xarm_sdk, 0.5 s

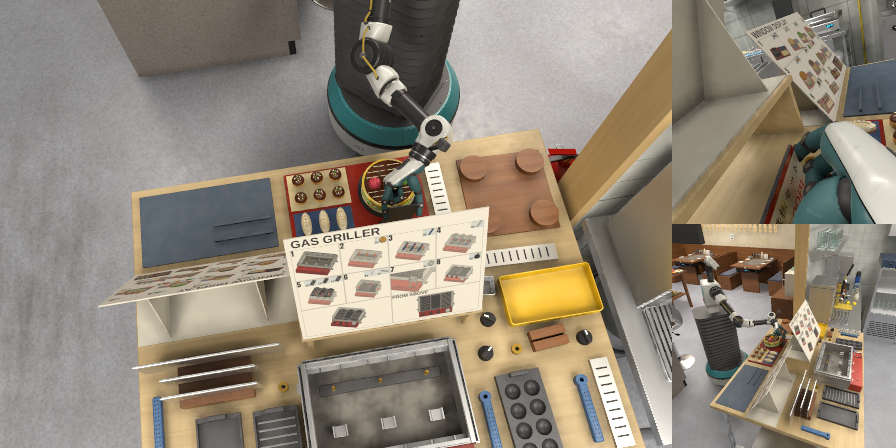R 422 -792 129, 49 -68 -55, -75 -65 12, 48, tips 15 3 124, 15 87 125, 6 46 63, -10 43 56, -22 42 51. Base. Camera 619 -1365 1538, -21 30 -93, 85 53 -2
arm.set_servo_cartesian([421.7, -791.6, 129.1, 167.2, -55.9, -38.5])
arm.set_gripper_position(428)
arm.move_thumb(15.4, 3.1, 124.1)
arm.move_index(15.1, 87.2, 125.1)
arm.move_middle(6.2, 45.5, 62.6)
arm.move_ring(-9.9, 43.1, 56.1)
arm.move_little(-21.9, 41.7, 50.6)
base.move(0.0, 0.0, 0.0)

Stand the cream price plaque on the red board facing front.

arm.set_servo_cartesian([414.8, -784.2, 122.1, 167.3, -55.9, -38.5])
arm.set_gripper_position(299)
arm.move_thumb(16.0, 13.5, 124.4)
arm.move_index(15.2, 78.7, 126.0)
arm.move_ring(-10.1, 42.5, 56.0)
arm.move_little(-21.5, 41.8, 50.5)
base.move(0.1, 0.0, 0.0)
